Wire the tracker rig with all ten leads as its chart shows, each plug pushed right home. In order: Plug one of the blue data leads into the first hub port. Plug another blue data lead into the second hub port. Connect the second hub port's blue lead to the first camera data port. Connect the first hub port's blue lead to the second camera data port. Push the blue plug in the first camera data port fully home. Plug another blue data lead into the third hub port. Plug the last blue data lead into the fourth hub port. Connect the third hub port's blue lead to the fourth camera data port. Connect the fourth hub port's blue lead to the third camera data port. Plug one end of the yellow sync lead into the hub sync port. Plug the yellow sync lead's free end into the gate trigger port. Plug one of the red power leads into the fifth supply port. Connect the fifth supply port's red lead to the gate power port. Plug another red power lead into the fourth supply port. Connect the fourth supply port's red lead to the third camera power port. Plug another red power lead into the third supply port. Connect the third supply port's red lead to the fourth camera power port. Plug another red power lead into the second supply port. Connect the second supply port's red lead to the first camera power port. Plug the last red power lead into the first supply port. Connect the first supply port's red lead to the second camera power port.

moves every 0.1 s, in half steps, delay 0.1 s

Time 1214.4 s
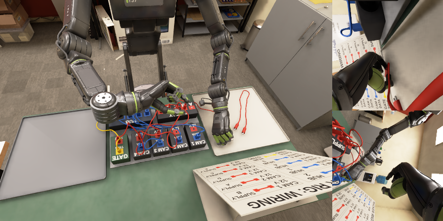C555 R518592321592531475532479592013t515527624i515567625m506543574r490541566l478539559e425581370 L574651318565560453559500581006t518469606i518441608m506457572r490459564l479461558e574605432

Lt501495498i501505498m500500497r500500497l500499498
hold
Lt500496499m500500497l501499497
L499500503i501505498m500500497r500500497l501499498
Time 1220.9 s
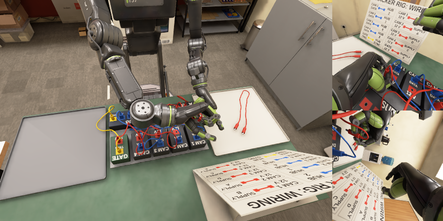C555 R542599303578531446561479576013t515527624i515567625m506543574r490541566l478539559e454571372 L539632330465567435412500548002t518466606i519443608m506455564r490458557l478458551e547622447

Le501500497
hold
hold
hold
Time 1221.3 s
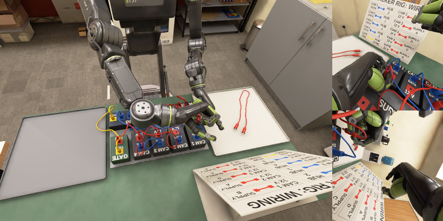C555 R542599303578531446561479576013t515527624i515567625m506543574r490541566l478539559e454571372 L538633330465567435412500548002t518466606i519443608m506455564r490458557l478458551e547622447

hold
hold
R496496505
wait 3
L497500499492498498500e508500505
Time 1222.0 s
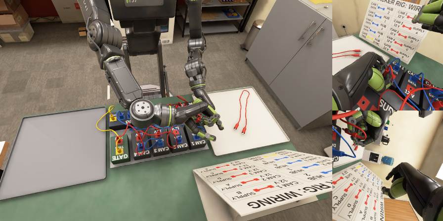C555 R542598303578531446561479576013t515527624i515567625m506543574r490541566l478539559e453571372 L538633330465567435412500548002t518466606i519443608m506455564r490458557l478458551e547622447

L496504498482498494500e513500513
L494506499480500494500
L494504501481500495500e500502514
L494502501488498496500
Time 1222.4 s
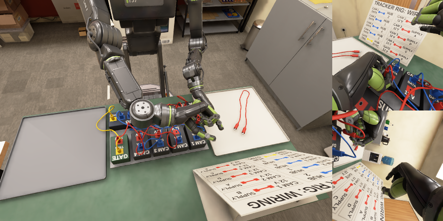C555 R542599303578531446561479576013t515527624i515567625m506543574r490541566l478539559e453571372 L538634329467561428412508547002t518466606i519443608m506455564r490458557l478458551e548622449

hold
L498496501498500501500
hold
hold
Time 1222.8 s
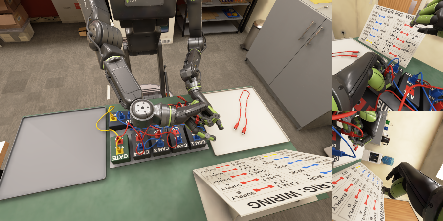C555 R542598303578531446561479576013t515527624i515567625m506543574r490541566l478539559e453571372 L537634329468558424412511546002t518466606i519443608m506455564r490458557l478458551e548623451

L497498499
hold
L497498495e510496489
L495498491e516494483
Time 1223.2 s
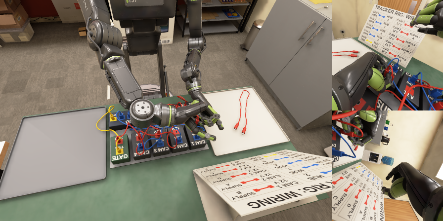C555 R542598303578531446561479576013t515527624i515567625m506543574r490541566l478539559e453571372 L537635329468557424412511546002t518466606i519443608m506455564r490458557l478458551e548623450

L495500491e513494483
L493498493e508494483
L492496491
L492498491
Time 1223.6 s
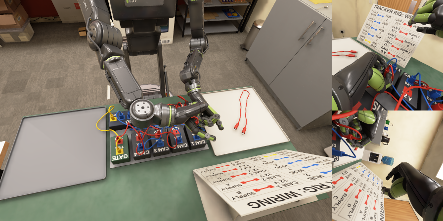C555 R542599303578531446561479576013t515527624i515567625m506543574r490541566l478539559e453571372 L536635326469557424412511546002t518466606i519443608m506455564r490458557l478458551e550621447

L492498491
L493496493
L494496494
L495498496
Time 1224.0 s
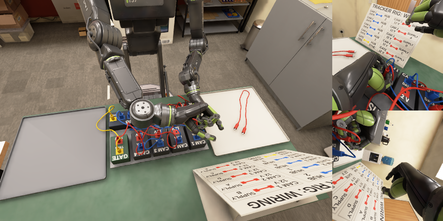C555 R542598303578531446561479576013t515527624i515567625m506543574r490541566l478539559e453571372 L535635324468557424412511546002t518466606i519443608m506455564r490458557l478458551e549621445

hold
hold
hold
hold
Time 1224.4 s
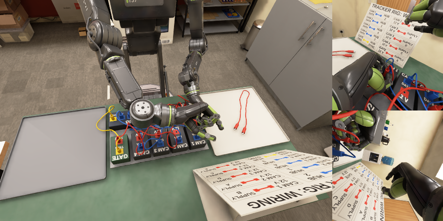C555 R542598303578531446561479576013t515527624i515567625m506543574r490541566l478539559e453571372 L535635324468557425412511546002t518466606i519443608m506455564r490458557l478458551e549621445

L498500501501500497500
L498502501
L497502502
L498502504
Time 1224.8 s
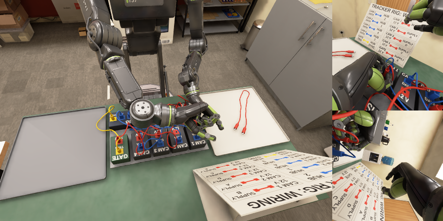C555 R542598303578531446561479576013t515527624i515567625m506543574r490541566l478539559e453571372 L535635324469558425412512546002t518466606i519443608m506455564r490458557l478458551e549621444

L499502503
Lt500497499m500500501l500500501
Li500501500
hold
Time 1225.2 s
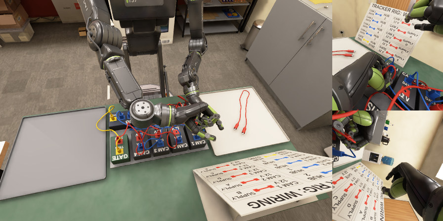C555 R542598303578531446561479576013t515527624i515567625m506543574r490541566l478539559e453571372 L535636324469558425412512546000t518463605i520448606m506455564r490458557l478458552e548621445

Lt500498499i500502500
Lt500496499i500504499m500500499r499500499l501500499
L499494503
L501488506t500495499r500499499
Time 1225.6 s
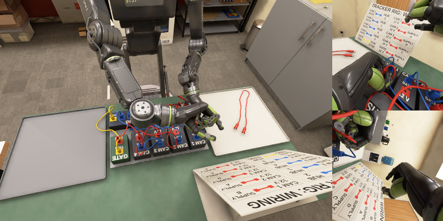C555 R542598303578531446561479576013t515527624i515567625m506543574r490541566l478539559e453571372 L535636324469558425412512546000t518461605i519449606m506455564r490458557l478458552e548621445

L504484510i501504498m500500499r500499499l500500499
L507480512t500498499i500502499
L518478514502506499500t500498499m500500501l500500501
L528480515504510500500r500500501
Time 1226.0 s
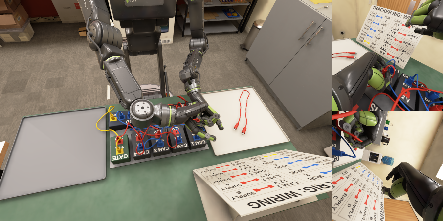C555 R542598303578531446561479576013t515527624i515567625m506543574r490541566l478539559e453571372 L537632326468559426413512547000t518461605i519449607m506455563r490457556l478458551e552621447

L541482517506514499500e575476508
L548486517509520499500r500501501
L548492513511526498500t500497499i500503499
L545496505511528495500
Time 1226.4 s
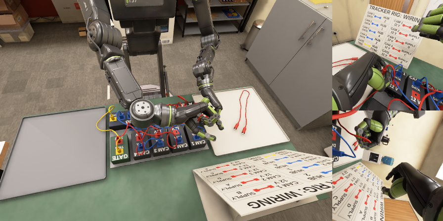C555 R542598303578531446561479576013t515527624i515567625m506543574r490541566l478539559e453571372 L546630330458563435421510560000t518461605i519449607m506455564r490458557l478458552e570614449

L542504495512530493500i501504499r500500499
L540508489512534493500t501496498i501504498m500500499l500500499
L539510487513534490500t501494497i501506497r500499499
L539510487512534488500t501493496i501506496
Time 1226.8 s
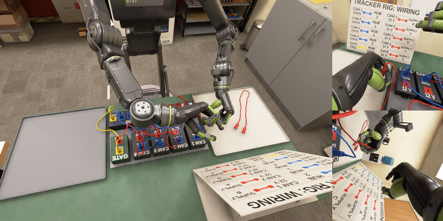C555 R542599303578531446561479576013t515527624i515567625m506543574r490541566l478539559e453572372 L554632329450570450436508576000t518461606i520450607m507455564r490458557l478458552e583604446

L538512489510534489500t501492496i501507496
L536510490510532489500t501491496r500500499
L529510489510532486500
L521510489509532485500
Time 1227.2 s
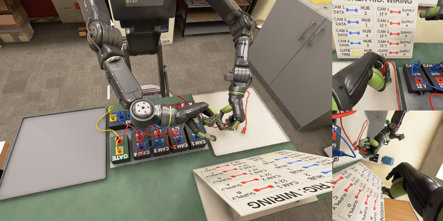C555 R542599303578531446561479576013t515527624i515567625m506543574r490541566l478539559e453572372 L562636326446578469457506590000t517460606i521450607m507455563r490457556l478458551e593588439

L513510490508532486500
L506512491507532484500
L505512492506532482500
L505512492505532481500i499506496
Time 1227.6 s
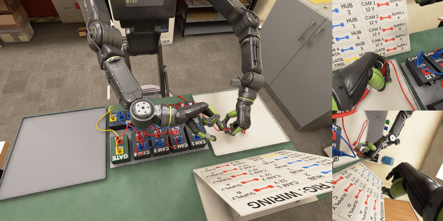C555 R542599303578531446561479576013t515527624i515567625m506543574r490541566l478539559e453572372 L566640324450586486480504598000t517459606i521450607m507455563r490457556l478458551e593582430

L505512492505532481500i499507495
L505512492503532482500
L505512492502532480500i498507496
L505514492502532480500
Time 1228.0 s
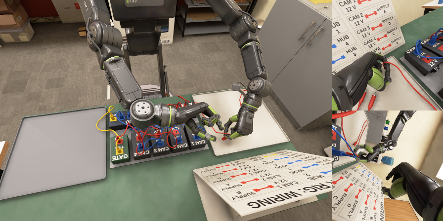C555 R542599303578531446561479576013t515527624i515567625m506543574r490541566l478539559e453572372 L568643323461592499505503600000t517459606i522451607m507455563r490457556l478458551e588583422

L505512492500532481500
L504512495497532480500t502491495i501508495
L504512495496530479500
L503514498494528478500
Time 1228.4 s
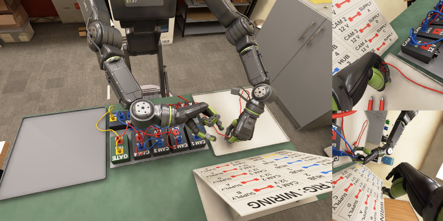C555 R542599303578531446561479576013t515527624i515567625m506543574r490541566l478539559e453572372 L570647321475597506529501596000t516459606i519450607m507455563r490457556l478458551e581582413

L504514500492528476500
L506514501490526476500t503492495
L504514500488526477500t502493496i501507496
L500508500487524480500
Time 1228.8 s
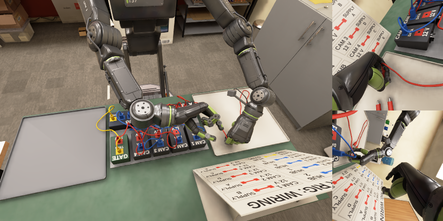C555 R542599303578531446561479576013t515527624i515567625m506543574r490541566l478539559e453572372 L572650320493600503548500588000t516460606i519450607m507455563r490457556l478458551e577581410

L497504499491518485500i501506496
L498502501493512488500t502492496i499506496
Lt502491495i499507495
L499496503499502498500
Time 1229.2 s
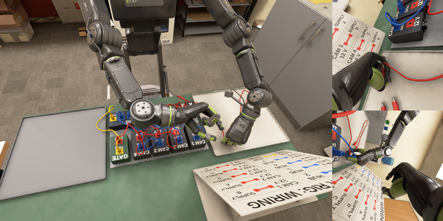C555 R542598303578531446561479576013t515527624i515567625m506543574r490541566l478539559e453572372 L573652319504600497559500581000t517460606i521451607m507455563r490457556l478458551e577582410

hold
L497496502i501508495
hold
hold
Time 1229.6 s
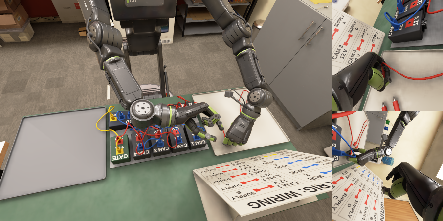C555 R542599303578531446561479576013t515527624i515567625m506543574r490541566l478539559e453572372 L573652319504600497559500581000t516460606i520450607m507455563r490457556l478458551e577582410

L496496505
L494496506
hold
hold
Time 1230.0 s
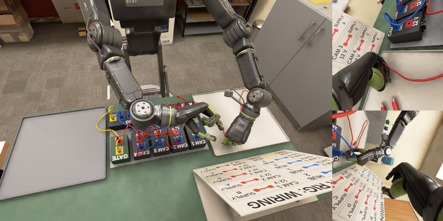C555 R542599303578531446561479576013t515527624i515567625m506543574r490541566l478539559e453572372 L572652319504600497559500581000t516460606i520450607m507455563r490457556l478458551e577582410

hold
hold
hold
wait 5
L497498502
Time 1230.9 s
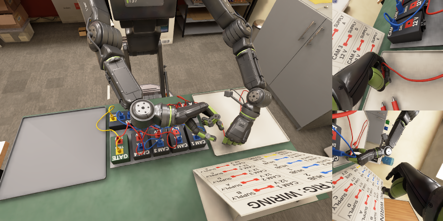C555 R542599303578531446561479576013t515527624i515567625m506543574r490541566l478539559e453572372 L572652319504600497559500581000t516460606i520450607m507455563r490457556l478458551e577582410

L497502502t502495497i501504497m500500501r500500501l501500501
Lt501505500i499492500m500501505r500503503l500500503
Lt500515501i498482501m500499507r500502505l501502508
Lt500515500i497479501m500501509r500502508
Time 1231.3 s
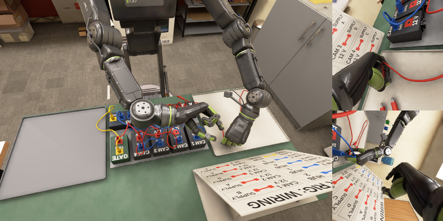C555 R542599303578531446561479576013t515527624i515567625m506543574r490541566l478539559e453572372 L572652319504600497559500581000t517461606i520447607m507456566r490459558l478459553e577583410

Lt500514501i496482500m500500508
Lt500507500i497491499r500500504l500501502
Li499498499r500500502
Li500502500m499500501
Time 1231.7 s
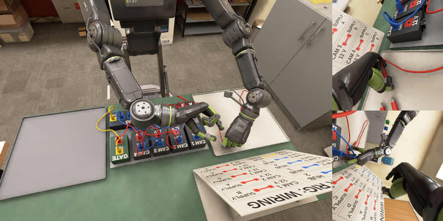C555 R542599303578531446561479576013t515527624i515567625m506543574r490541566l478539559e453572372 L572652319504600497559500581022t517478607i516426608m507456575r490460565l478461560e577583410

hold
Li500502500
Lm500501501
hold
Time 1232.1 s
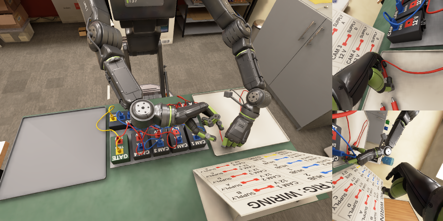C555 R542599303578531446561479576013t515527624i515567625m506543574r490541566l478539559e453572372 L572652319504600497559500581021t517478607i517428608m506456575r490460566l478461560e577583410

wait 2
Lm501500500
hold
Lm500499499
hold
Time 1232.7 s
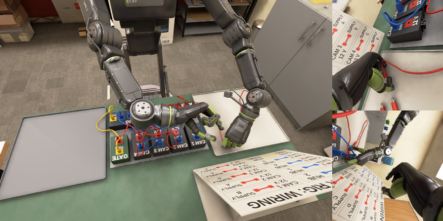C555 R542599303578531446561479576013t515527624i515567625m506543574r490541566l478539559e453572372 L572652319504600497559500581020t517478607i517428608m507457575r490460566l478461560e577583410

hold
hold
Lt500501500i500500499
Lt498510505i498487508
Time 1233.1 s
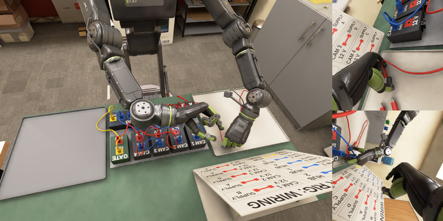C555 R542599303578531446561479576013t515527624i515567625m506543574r490541566l478539559e453572372 L572652319504600497559500581021t517478607i517429608m506456574r490460566l478461560e577583410

Lt498514512i498481514
Lt499513512i499482513
L497504502t499507508i499480510
Lt497503503
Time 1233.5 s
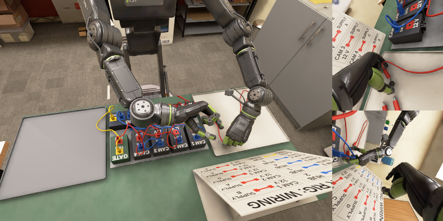C555 R542598304578531446561479576013t515527624i515567625m506543574r490541566l478539559e453572372 L573650319504600496559501581034t515490618i516425619m506456574r490460566l478461560e578582410

Lt498504501i498478502
R499500498 Lt499504501i498476501
L493520500t499503500i497473500
L492520498t499502500i497472499
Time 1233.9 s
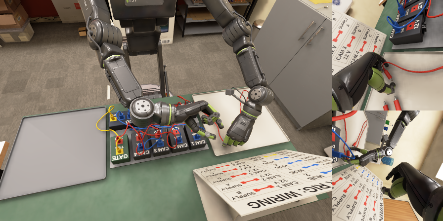C555 R542598304578531446561479576013t515527624i515567625m506543574r490541566l478539559e453571372 L573649319503600495559502581039t515493620i516423622m506456574r490460566l478461560e577582410

L492520498t501501499i497472498
L491520496t498499499i497470497
Lt500498498i498473496
Lt499496499i499477496
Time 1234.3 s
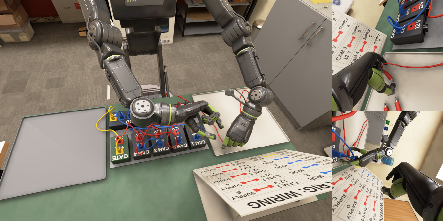C555 R542598304578531446561479576013t515527624i515567625m506543574r490541566l478539559e453572372 L572649318503600495559502581049t514495619i514407622m506456574r490460566l478461560e576582409

Lt497495499i501504500
L492514503i501517502
Lt497494499i502519502
Lt500495499i502519502
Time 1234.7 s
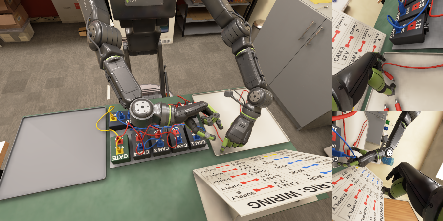C555 R542598304578531446561479576013t515527624i515567625m506543574r490541566l478539559e453572372 L571650317505600497559500581051t513494619i514400619m506456574r490460566l478461560e575581408

Lt499495499i502518501
Lt503497500i502518501
Lt499497500i502519501
Lt501498500i502517501
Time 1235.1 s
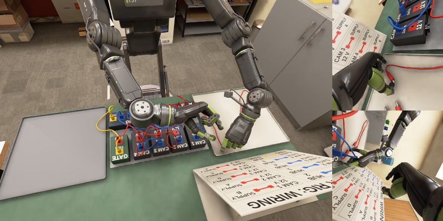C555 R542598303578531446561479576013t515527624i515567625m506543574r490541566l478539559e452572372 L571650317504600495559501581044t512492618i514409620m506456574r490460566l478461560e576582408

Lt499498499i502516500
Lt499499500i503515500
Lt500501500i503515500
Lt503503502
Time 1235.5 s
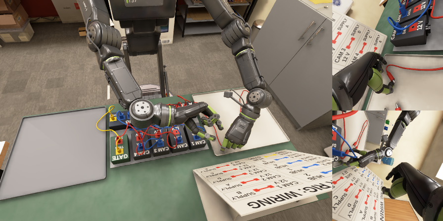C555 R542598303578531446561479576013t515527624i515567625m506543574r490541566l478539559e452572372 L571650316503600494559503581041t512490618i514412621m506456574r490460566l478461560e576582408

Lt503504502
L501510513t504504502
L502504511503500498500t504505502
L500488507502500499500t504506501i501506500e508490502
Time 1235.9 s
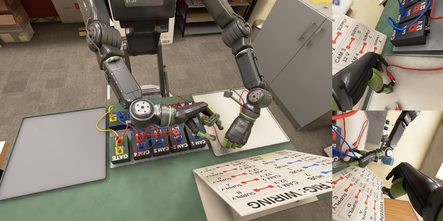C555 R542599303578531446561479576013t515527624i515567625m506543574r490541566l478539559e452572372 L571649317504600495559502581036t513490620i516422621m506456574r490460566l478461560e576582409

L497470502500500500500i500501501e514482503
L494450499i500497501
L493444500498500501500t500499500i499490500
L496452500t498498500i499490500
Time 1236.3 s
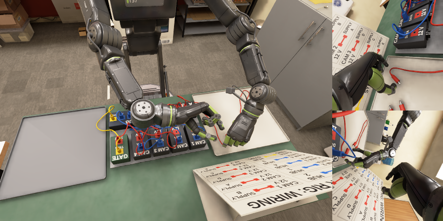C555 R543599303578531446561479576013t515527624i515567625m506543574r490541566l478539559e452572372 L571643317504600495559502581042t516496620i517422622m506456574r490460566l478461560e580579410

L497466502
L497482502t499499500
hold
hold
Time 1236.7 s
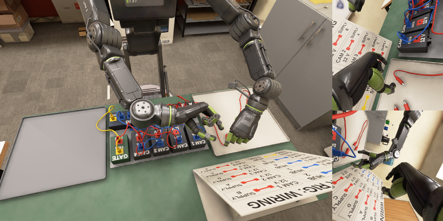C555 R542599303578531446561479576013t515527624i515567625m506543574r490541566l478539559e452572372 L570637316503600495559502581044t515494620i516414622m506456574r490460566l478461560e582576411

hold
R482492513500496500500 L498496504500494500500t500498497i499503493
R465488527500488500500 L499496506499486498500t501490489i501511486
R442484543499480498500 L499496506499478498500t501488486
R427478557499472498500e418530492 L497496507500472500500t501490490i501510493
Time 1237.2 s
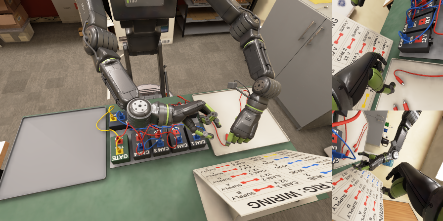C555 R539598305580532449558479578013t515527624i515567625m506543574r490541566l478539559e446576371 L571637317504600495555502584037t515490617i515419615m506456574r490460566l478461560e584576412

R419478559500468500500e423514494 L501496509500466500500t501492495i501509498
R424478556502468499500e440506497 L501498509499464498500t501496499i501505500
R441484546501474497500 L500498507499464498500i501505500
R461488531499482498500 L500496507500464500500t500499500i500502500
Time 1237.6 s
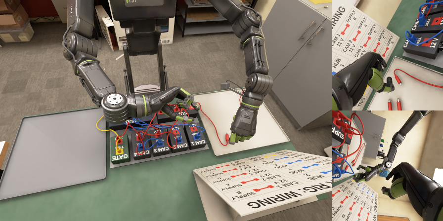C555 R523594318589531467540479589013t515527624i515567625m506543574r490541566l478539559e428582370 L571637318505600496533502594020t517478607i517431608m506456574r490460566l478461560e588575416

R481492514500490500500 L500496507500464500500t500499500
R494496506 L498496508500464500500t500496500
L498496508502464499500t500499499i500502499
L500496507502464499500t500497499i501505499m500500498r500500499l501500499e493500493
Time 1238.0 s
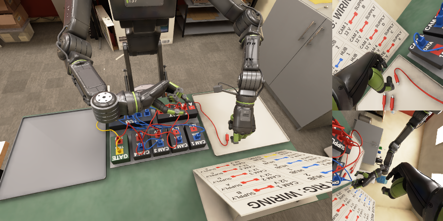C555 R519593322592531475533479592013t515527624i515567625m506543574r490541566l478539559e425582370 L571637319506600498503502600016t517475607i517433608m506456574r490460566l478461560e589576418

L499496506500464500500t500499500i500502500m500501500r500499500l501500500
L499496506499464498500t501495499i501504499m500500498r500500498l501500498
R497498502 L500496507499464498500t500499501i499497501m500500501r500500501l500500501
L500494507500464500500
